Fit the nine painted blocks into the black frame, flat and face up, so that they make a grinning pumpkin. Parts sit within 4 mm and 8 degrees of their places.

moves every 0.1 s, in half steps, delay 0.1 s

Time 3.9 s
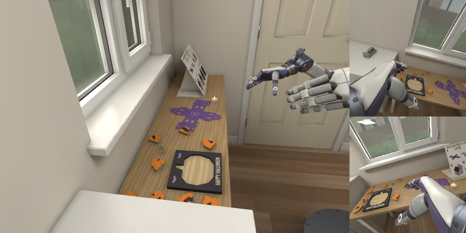C530 R596598473448559438418487556096t515488623i521606624m504606625r487607622l472604602e709613517 L581553366474565572596508527096t515512623i521394624m504394625r487393622l472396602e619577273

hold
R500496500 L500496500
R500486500e500486500 L500486500e500486500
R500470500e500470500 L500470500e500470500
R500456500e500456500 L500456500e500456500
R500446500e498448502 L502446500e496450502
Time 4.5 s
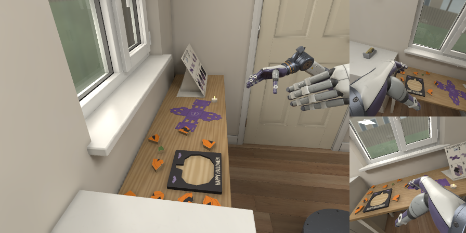C530 R596594473448559438418487556096t515488623i521606624m504606625r487607622l472604602e709608517 L581550366474565572596508527096t515512623i521394624m504394625r487393622l472396602e619572274

R500442500e496446504 L500442500e496446504
R500448500e498450502 L500446500e496450502
R500454500e500454500 L500454500e500454500
R500452500e500454500 L500452500e500454500
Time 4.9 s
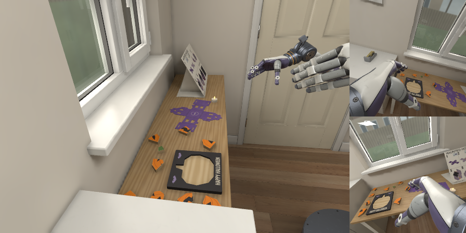C530 R596584473448559439418487556096t515488623i521606624m504606625r487607622l472604602e708598518 L581539366475565572596507527096t515512623i521394624m504394625r487393622l472396602e618562274

R500452500e500452500 L500452500e500452500
R500452500e500452500 L500452500e500452500
R500454500e500454500 L500454500e500454500
R500456500e500456500 L500456500e502456500
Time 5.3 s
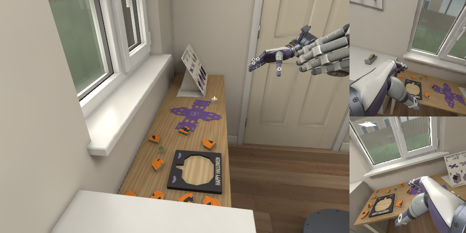C530 R596574473448559439418487556096t515488623i521606624m504606625r487607622l472604602e708588518 L581529366475565572596508527096t515512623i521394624m504394625r487393622l472396602e618553274

R500458500e502456500 L500458500e502456498
R500460500e502458498 L500460500e502458498
R500466500e506462496 L500466500e506460496
R500478500e506474494 L500478500e504474496
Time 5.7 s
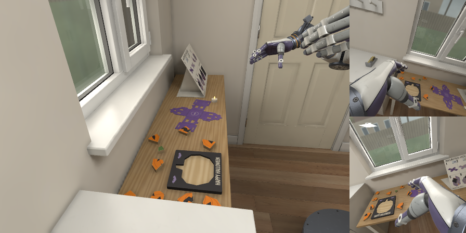C530 R596566473448559439418487556096t515488623i521606624m504606625r487607622l472604602e709580517 L581521366474565572596508527096t515512623i521394624m504394625r487393622l472396602e619544274

Le504490496
R500500500
hold
hold
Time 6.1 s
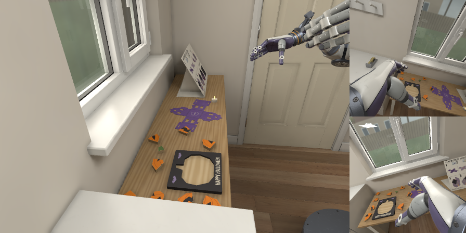C530 R596564473448559438418487556096t515488623i521606624m504606625r487607622l472604602e709579517 L581520366474565572596508527096t515512623i521394624m504394625r487393622l472396602e619543273

hold
hold
L500500500 B506500505
B518500513
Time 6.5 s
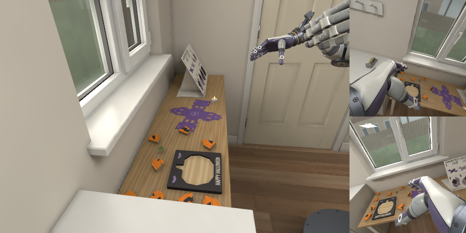C530 R595564473448559438418487556096t515488623i521606624m504606625r487607622l472604602e708579517 L581519366474565572596508528096t515512623i521394624m504394625r487393622l472396602e619543273

B531500522
B543499529
B552498536
B560497542
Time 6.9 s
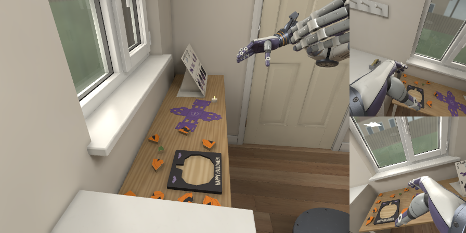C530 R572564467453559434414487549096t515488623i521606624m504606625r487607622l472604602e681579520 L567519359468565569593508535096t515512623i521394624m504394625r487393622l472396602e612543270

B564495545
B566493547
B564491546
B559489543
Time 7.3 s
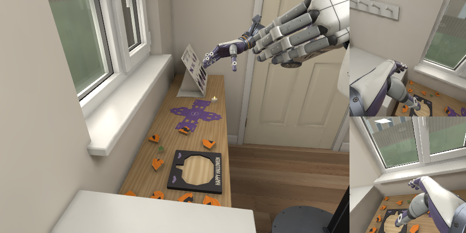C530 R531564453464559428407487535096t515488623i521606624m504606625r487607622l472604602e636579522 L542520346458565564587507549096t515512623i521394624m504394625r487393622l472396602e602543265

B552488538
B543489531
B533491524
B521494515
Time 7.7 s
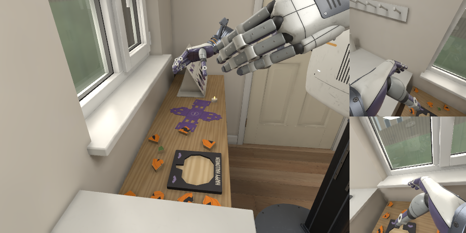C530 R510565446470559425405487528096t515488623i521606624m504606625r487607622l472604602e605579523 L530520340454565560583507556096t515512623i521394624m504394625r487393622l472396602e595543264

B509497507
hold
hold
hold
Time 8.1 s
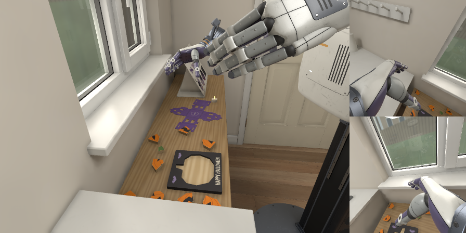C530 R508564445471559425405487527096t515488623i521606624m504606625r487607622l472604602e601579523 L529519339453565560582508557096t515512623i521394624m504394625r487393622l472396602e595543264

hold
hold
hold
hold
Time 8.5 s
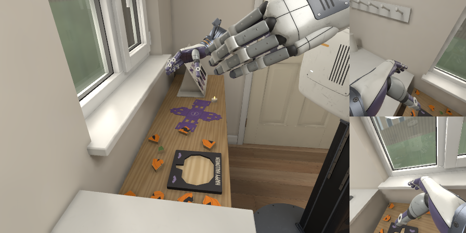C530 R508564445471559425405487527096t515488623i521606624m504606625r487607622l472604602e601579523 L528520339453565560582507557096t515512623i521394624m504394625r487393622l472396602e594543264

hold
hold
hold
hold
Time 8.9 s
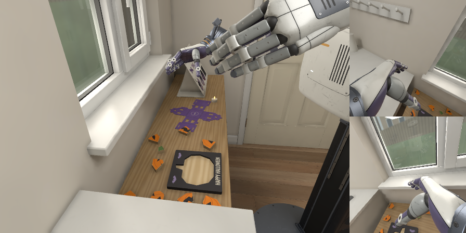C530 R508564445471559425405487527096t515488623i521606624m504606625r487607622l472604602e601579523 L529520339453565560582508557096t515512623i521394624m504394625r487393622l472396602e594543264

Ri499500500m500493500r500499500
Ri497500500m500467494r500480501l501492504
Ri495500500m501444473r501448487l503463506
Ri495500500m502449457r502437457l507439486
